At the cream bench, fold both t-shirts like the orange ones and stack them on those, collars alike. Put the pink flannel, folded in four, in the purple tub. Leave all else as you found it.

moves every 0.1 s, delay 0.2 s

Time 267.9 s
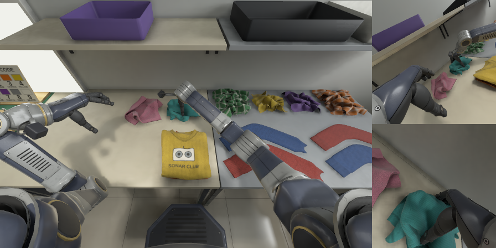C552 R496632387500600507500493600096t515487623i521605625m504607625r487607622l472604602e553600304 L427587329530591528465538414093t515507624i521399626m504399625r488399622l472399604e420620272 E500552

Rt500501500 L502499499
hold
L501499499
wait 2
Rm501499500
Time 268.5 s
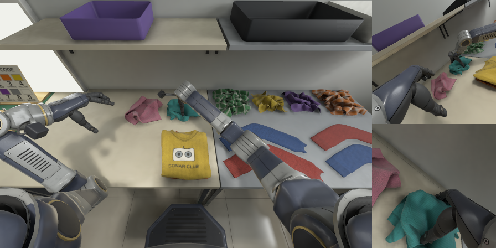C552 R496632387500600507500493600096t515488623i521605625m504607625r487607622l472604602e553600304 L427587329530591528465538414093t515507624i521399626m504399625r488399622l472399604e420620272 E500552

hold
Rt500504501i500499501m501496500r500497500l500498501
Rt500505501m500496500
Rt500507502i500498500m499499500r500494500l500496502
Rt500514502i500496501m499498500r500494500l500496502
Rt500522503i499491503m500495501
Rt501530501i499486503m500492501r500497500
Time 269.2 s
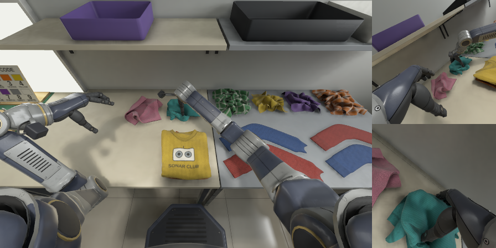C552 R496632387500600507500493600096t515492624i521603625m504604625r487602622l472601604e553600304 L427587329530591528465538414093t515507624i521399626m504399625r488399622l472399604e420620272 E500552

Rt502538496i499480502m500489500r500497500l500498501
Rt502532494i500482501m500489500r500497500l500498501
Rt502529489i500476495m500479498r500491500l500492503
Rt501511495i500485496m500484499r500483500l500485503
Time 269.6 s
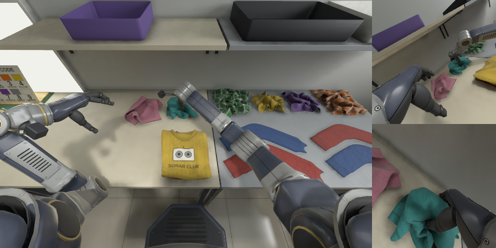C552 R496632387500600507500493600046t516528624i520585628m504594626r487597621l472598606e553600304 L427587329530591528465538414093t515507624i521399626m504399625r488399622l472399604e420620272 E500552

Rt500501499i500492497m500491499r500486500
Rt499486504i500504500m500502500r500496500l500497501
Rt498472504i501513500m500509500r500506500l500506500
Rt498469503i501515500m500510500r500508500l500507499
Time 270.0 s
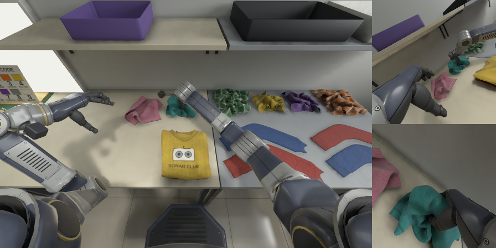C552 R496632387500600507500493600023t517538621i520573625m504578625r487582622l472583609e553600304 L427587329530591528465538414093t515507624i521399626m504399625r488399622l472399604e420620272 E500552

Rt499473501i500511500
Rt500488500i500505500
Rt500497500
hold
